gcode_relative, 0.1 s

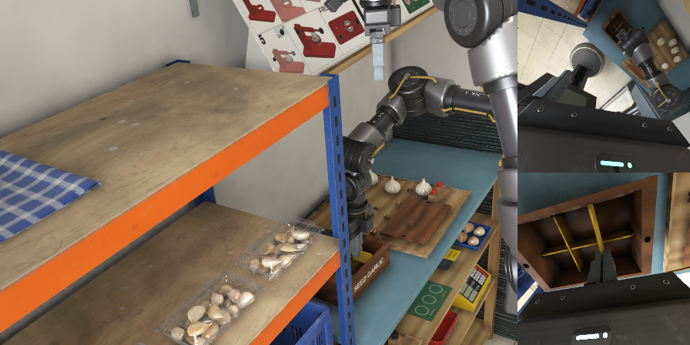R 529 -127 925, 0 -1 -100, -18 -98 1, 2. L 426 -43 1463, 0 0 -100, 34 -94 0, 110. Base. Camera 53 1015 1811, 49 -75 -45, -86 -49 -12

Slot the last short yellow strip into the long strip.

T1 G91 G1 X0.0 Y0.0 Z-8.5 A0.0 B0.0 C0.0 S0.0
